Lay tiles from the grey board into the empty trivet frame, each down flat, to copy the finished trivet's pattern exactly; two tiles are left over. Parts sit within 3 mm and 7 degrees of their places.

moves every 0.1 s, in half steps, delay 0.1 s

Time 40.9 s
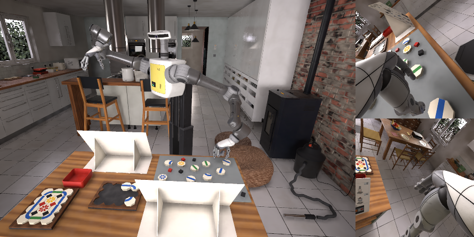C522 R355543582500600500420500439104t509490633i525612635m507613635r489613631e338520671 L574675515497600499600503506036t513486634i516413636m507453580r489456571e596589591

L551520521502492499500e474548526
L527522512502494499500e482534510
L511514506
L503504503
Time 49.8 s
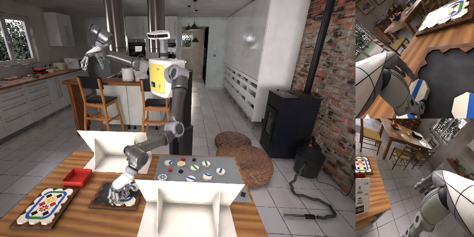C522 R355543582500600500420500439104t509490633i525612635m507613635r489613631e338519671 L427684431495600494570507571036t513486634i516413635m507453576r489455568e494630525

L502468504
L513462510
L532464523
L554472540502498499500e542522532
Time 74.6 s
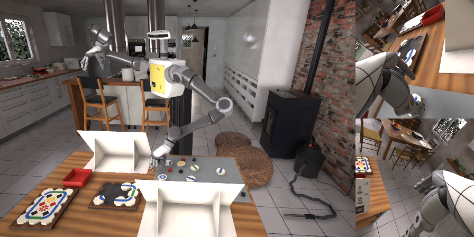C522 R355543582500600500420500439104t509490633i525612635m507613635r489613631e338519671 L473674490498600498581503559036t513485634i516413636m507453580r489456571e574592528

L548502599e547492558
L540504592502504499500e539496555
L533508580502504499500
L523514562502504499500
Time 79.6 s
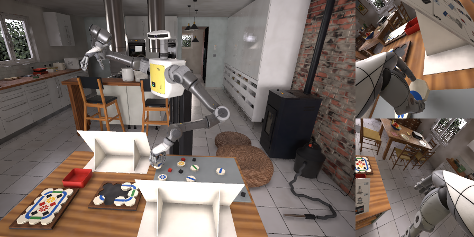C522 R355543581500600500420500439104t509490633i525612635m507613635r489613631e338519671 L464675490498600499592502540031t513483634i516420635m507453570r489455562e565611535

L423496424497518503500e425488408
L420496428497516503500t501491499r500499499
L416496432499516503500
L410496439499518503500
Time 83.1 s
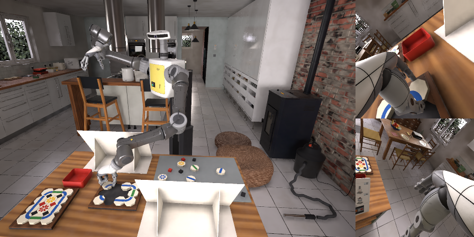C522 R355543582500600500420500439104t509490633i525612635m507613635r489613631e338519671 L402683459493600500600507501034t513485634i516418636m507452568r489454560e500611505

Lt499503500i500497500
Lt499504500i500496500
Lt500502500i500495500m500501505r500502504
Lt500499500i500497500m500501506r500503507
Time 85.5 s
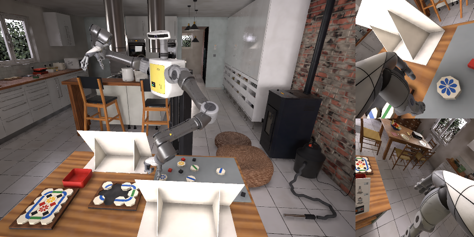C522 R355543582500600500420500439104t509490633i525612635m507613635r489613631e338519671 L471674468496600502575504434037t513486634i516412636m507453580r489457571e547591505

L606500517501532497500e530470504
L608500516501532497500
L608498516501534497500
L607500519499532498500
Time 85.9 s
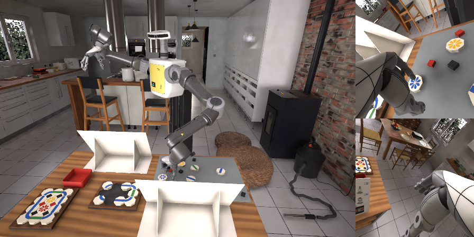C522 R355543582500600500420500439104t509490633i525612635m507613635r489613631e338519671 L494674471498600502557503418037t513486634i516412636m507453580r489457571e555585507

L601504517499530498500
L587508514499526498500
L571512513499522498500
L549516511501516497500
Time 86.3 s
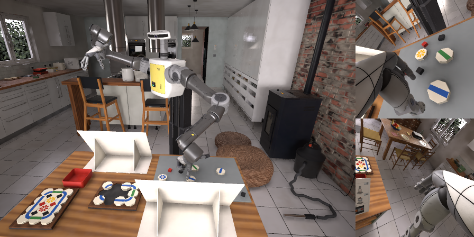C522 R355543582500600500420500439104t509490633i525612635m507613635r489613631e338519671 L514676473498600501538502408037t513486634i516412636m507453580r489457571e561581510

L530518509501510497500
L512512503
L505502502
hold
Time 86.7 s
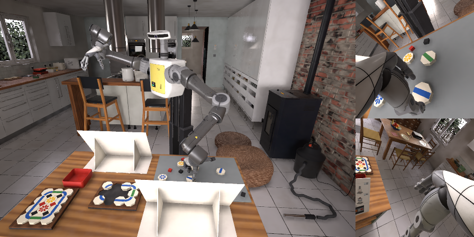C522 R355543582500600500420500439104t509490633i525612635m507613635r489613631e338519671 L519679474499600502533502405037t513486634i516412636m507453580r489457571e561583511

hold
hold
hold
L499512503
L499524503
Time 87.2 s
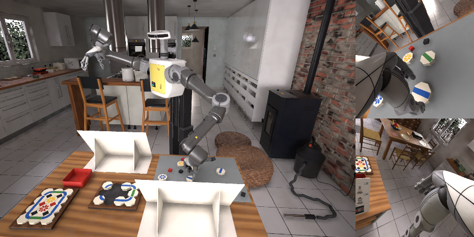C522 R355543582500600500420500439104t509490633i525612635m507613635r489613631e338519671 L520679474499600502533502405037t513486634i516412636m507453580r489457571e561583511

L500526504
L501518502
L501508502
hold
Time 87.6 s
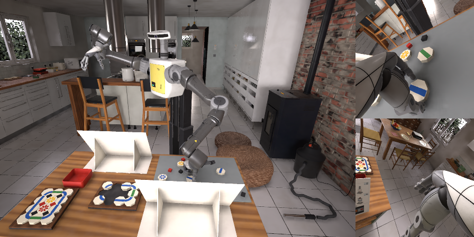C522 R355543582500600500420500439104t509490633i525612635m507613635r489613631e338519671 L519685474499600502533502405037t513486634i516412636m507453580r489457571e559587511

hold
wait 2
Lt500499500i500503500
Lt501495500i500507499
Lt501492500i500510499
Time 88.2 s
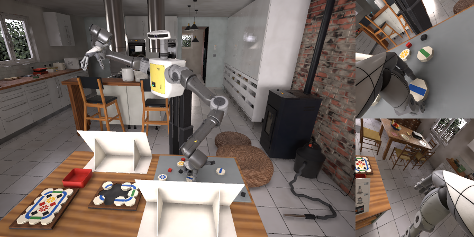C522 R355543582500600500420500439104t509490633i525612635m507613635r489613631e338519671 L519685474499600502533502405036t513485634i516414636m507453580r489457571e559587511

Lt502491500i500506500
Lt500500499i501503500
Lt500496499i501507499m500500498r500500498
L500498504t500494499i501509498m500500496r500500497
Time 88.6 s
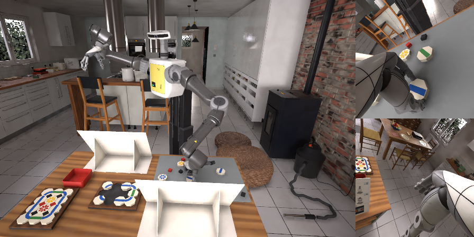C522 R355543582500600500420500439104t509490633i525612635m507613635r489613631e338519671 L519685474499600502533502405032t513483634i516418636m507453580r489457571e559587511

Lt500491499i500510498r500500497
L499486503t500490499i500508499m500500497r500500497
L499468503t501490499i501508499m500500497r500500497
L480456500500496500500t500490499m500500497r500500497
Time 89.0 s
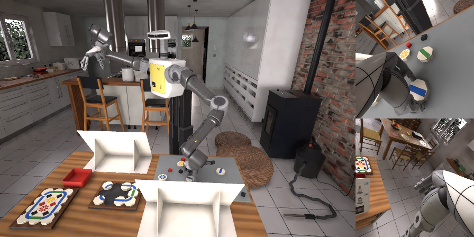C522 R355543582500600500420500439104t509490633i525612635m507613635r489613631e338519671 L519683474499600502533502406031t513483634i516419635m507453575r489457567e560585511

L447454495500492500500t500491499m500500497r500499497e488480481
L416462489501490502500t500491499m500500497r500499497
L398476486501488502500
L389488485503486501500t500491499m500500497r500499498
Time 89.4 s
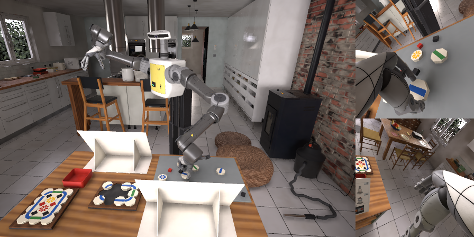C522 R355543582500600500420500439104t509490633i525612635m507613635r489613631e338519671 L506675472499600502538502408031t513483634i516419635m507453571r489456563e555584507

L389494485503486501500
L390496487501486502500
L391498486501486502500t500491499m500499498r500499499
L389496485501486502500
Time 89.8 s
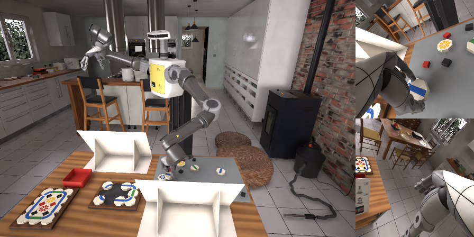C522 R355543581500600500420500439104t509490633i525612635m507613635r489613631e338519671 L482674469499600504548504412031t513483634i516419635m507453569r489455561e542592503

L389496485501486502500
L389496485499484503500e419522481
L390498487499484503500
L389496485499486503500
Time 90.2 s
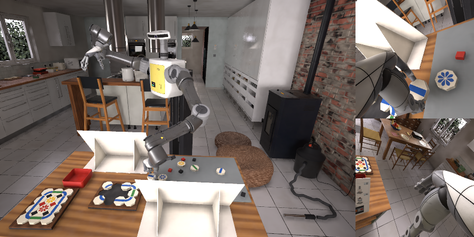C522 R355543582500600500420500439104t509490633i525612635m507613635r489613631e338519671 L458674465497600505557506418031t513483634i516419635m507452567r489454561e524597499

L391496486499486503500
L391498486498486501500
L392500488500486500500
L400502487499488503500
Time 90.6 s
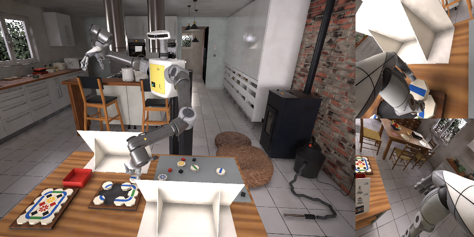C522 R355543582500600500420500439104t509490633i525612635m507613635r489613631e338519671 L434675462497600506565507424031t513483634i516419635m507452567r489454561e503600498

L416506489499490503500
L436512493498492501500
L460518498498494501500
L481514502
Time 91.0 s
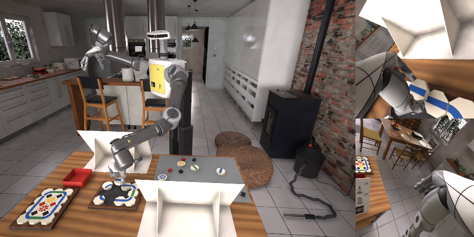C522 R355543582500600500420500439104t509490633i525612635m507613635r489613631e338519671 L417677459495600507570508429031t513483634i516419635m507452567r489454561e486600499

hold
L501498502
hold
L502496504
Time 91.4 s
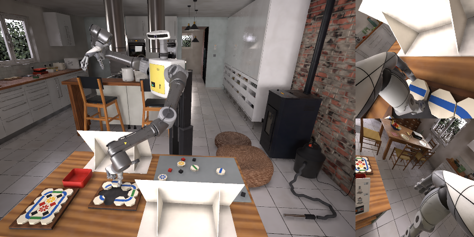C522 R355543582500600500420500439104t509490633i525612635m507613635r489613631e338519671 L415679459495600506571508430031t513483634i516419635m507452567r489454561e484600500

hold
hold
L503498501501498502500
L503500501502498504500
